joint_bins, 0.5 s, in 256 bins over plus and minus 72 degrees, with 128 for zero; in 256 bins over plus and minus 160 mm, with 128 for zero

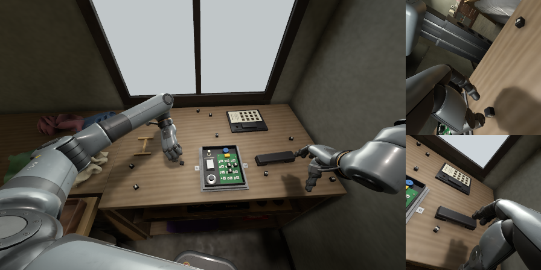R joints 62 107 -70 135 -117 48 -120, 437 -250 194, 0 0 -100, 100 0 0, 96, tips 17 -13 122, 29 106 123, 6 107 125, -18 107 121. L joints 43 49 -45 79 110 -104 -137, 493 205 59, -1 -40 -92, 96 26 -13, 12, tips 17 -26 124, 25 -66 125, 6 -44 75, -13 -40 67. Torso joints 688. Base. Head 11 48. Camera 127 16 641, 65 13 -75, 20 -98 0

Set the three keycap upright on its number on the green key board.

128 128 128 128 128 128 128 255 128 128 128 128 128 128 128 128 128 128 128 128 129 125 129 120 133 130 147 33 128 128 128 128 128 128 128 128 128 128 128 128 128 128 128 128 128 128
